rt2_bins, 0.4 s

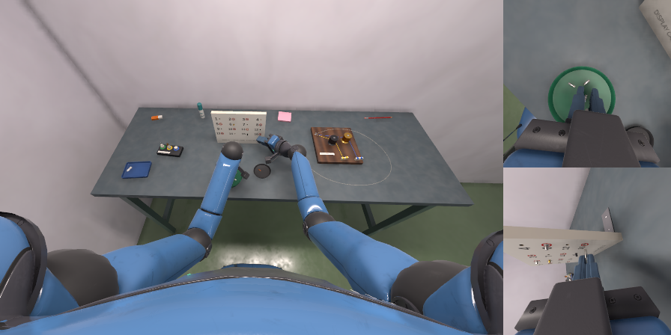R 722 -22 73, 64 68 -36, 0 -47 -88, 4. L 563 133 41, 27 23 -93, 66 -75 0, 14. Camera 101 2 759, 55 2 -83, 3 -100 0

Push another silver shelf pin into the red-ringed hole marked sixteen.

0 135 128 128 128 128 128 255 128 127 120 128 128 115 218
